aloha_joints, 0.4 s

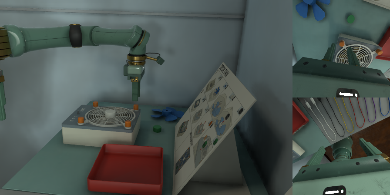R joints 129 29 -96 110 -101 108 -134, 440 -87 1014, 0 0 -100, 0 -100 0, 110. L joints 110 76 -94 91 128 -112 67, 495 494 907, 0 1 -100, 26 -96 0, 39. Torso joints 218. Base. Camera 861 -351 1205, -34 89 -31, 93 37 3
[1.919, 1.325, -1.639, 1.582, 2.234, -1.962, 1.165, 0.35, 2.256, 0.502, -1.668, 1.927, -1.764, 1.883, -2.343, 1.00, 0.218, 0.000, 0.000, 0.000]

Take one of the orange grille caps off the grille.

[1.896, 1.322, -1.641, 1.580, 2.214, -1.932, 1.150, 0.35, 2.256, 0.501, -1.668, 1.926, -1.764, 1.884, -2.343, 1.00, 0.218, 0.000, 0.000, 0.000]
